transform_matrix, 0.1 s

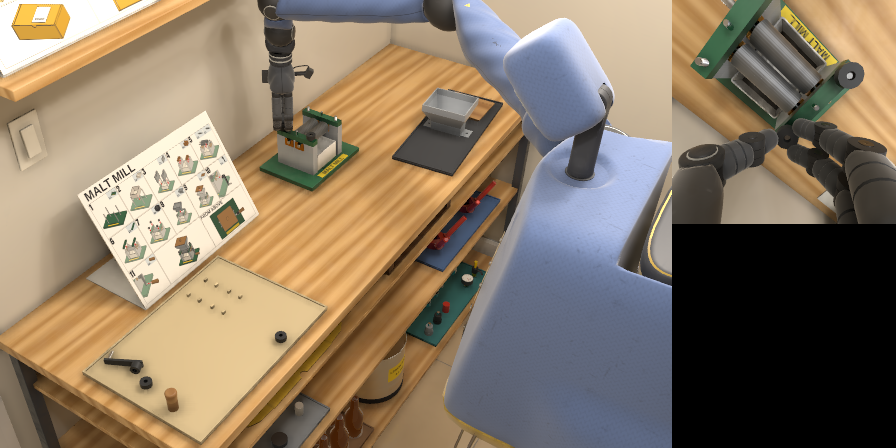R 956 -494 148, 1 0 -100, -61 79 0, 12, tips 0 -18 175, 15 19 178, -15 15 177. Base. Camera -146 1031 1297, 41 -67 -63, -85 -53 1
matrix: -0.792 -0.610 0.010 0.956 -0.610 0.792 0.004 -0.494 -0.010 -0.003 -1.000 0.148; gripper: 0.012; thumb: 0.000 -0.018 0.175; index: 0.015 0.019 0.178; middle: -0.015 0.015 0.177
base: 0.000 0.000 0.000

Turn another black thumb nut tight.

matrix: -0.973 -0.231 0.000 0.954 -0.231 0.973 0.002 -0.495 0.000 0.002 -1.000 0.148; gripper: 0.000; thumb: 0.000 0.006 0.164; index: 0.015 -0.001 0.169; middle: -0.015 0.001 0.171
